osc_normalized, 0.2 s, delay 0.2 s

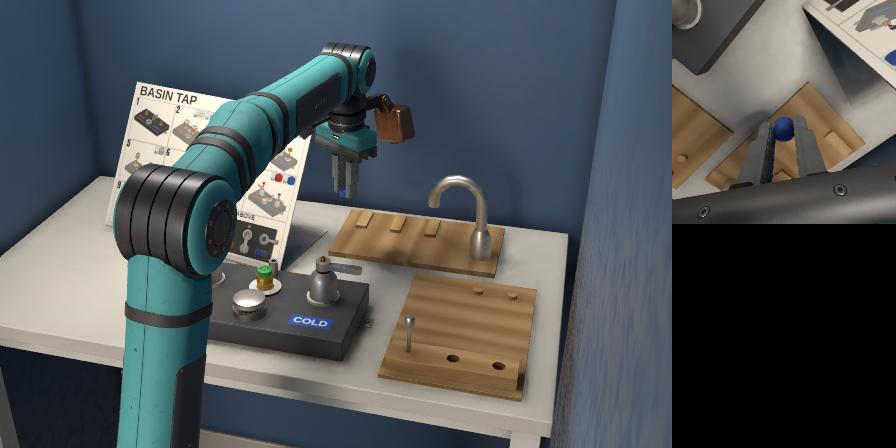R 781 -50 161, 0 1 -100, 49 87 1, 20. Camera -547 -460 837, 84 27 -47, 31 -95 0

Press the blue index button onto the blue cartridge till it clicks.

[-0.273, -0.039, 0.002, -0.002, -0.002, 0.207, 1.00]
